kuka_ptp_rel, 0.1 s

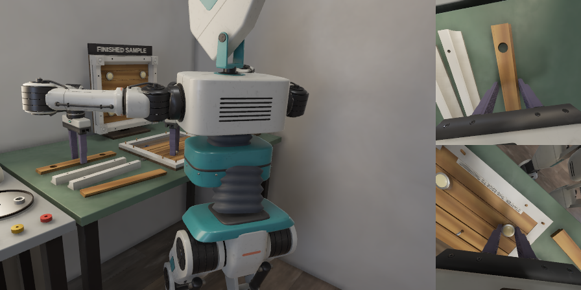R joints 100 -5 -101 89 -80 78 31, 364 101 40, 0 0 -100, -87 49 0, 36. L joints 98 81 -104 99 -90 84 -43, 408 473 24, 0 0 -100, 87 49 0, 56. Torso joints 282. Base. Camera -865 412 476, 88 -36 -30, -37 -93 6

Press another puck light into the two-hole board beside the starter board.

R: GRIP(25.8)
L: PTP_REL {A1 -0.05, A2 -0.13, A3 -0.01, A4 -0.19, A5 0.02, A6 -0.06, A7 -0.06}
